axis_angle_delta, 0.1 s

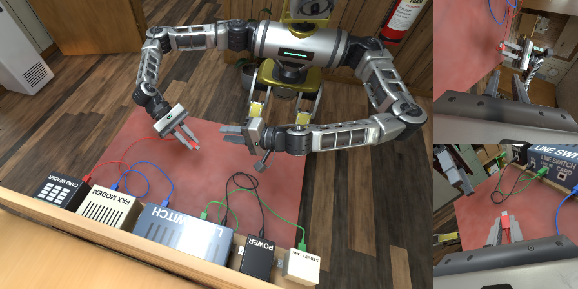R 493 -246 100, 27 79 -56, 91 -40 -11, 17. L 464 -141 153, -11 -93 -34, -4 -34 94, 27. Base. Camera 867 -15 702, -53 -21 -82, -32 95 -4

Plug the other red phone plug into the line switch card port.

right position: 3.8 1.0 -0.6; rotation: -0.41 0.26 -0.88 18.3; gripper: 0.0
left position: 0.3 4.4 2.5; rotation: -0.03 0.25 -0.97 0.3
base: 0.0 0.0 0.0
